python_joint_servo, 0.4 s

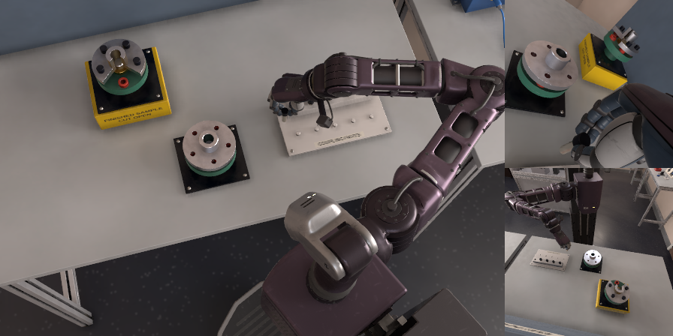R joints 80 83 -79 133 78 -57 20, 398 -222 1007, 0 0 -100, 83 55 0, 9, tips 13 28 104, 20 50 105, 5 49 105, -8 34 48, -18 34 44. Torso joints 674. Base. Camera -19 200 2195, 28 -23 -93, -62 -78 0
arm.servo_j([1.403, 1.448, -1.387, 2.325, 1.361, -0.988, 0.350])
arm.gripper.move(0.009)
arm.move_thumb(0.013, 0.028, 0.104)
arm.move_index(0.020, 0.050, 0.105)
arm.move_middle(0.005, 0.049, 0.105)
arm.move_ring(-0.008, 0.034, 0.048)
arm.move_little(-0.018, 0.034, 0.044)
torso.move(0.674)
base.move(0.000, 0.000, 0.000)

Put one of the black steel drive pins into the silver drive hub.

arm.servo_j([1.486, 1.116, -1.466, 2.335, 1.226, -1.055, 0.581])
arm.gripper.move(0.000)
arm.move_thumb(0.014, 0.037, 0.102)
arm.move_index(0.019, 0.045, 0.104)
arm.move_middle(0.005, 0.045, 0.103)
arm.move_little(-0.018, 0.035, 0.043)
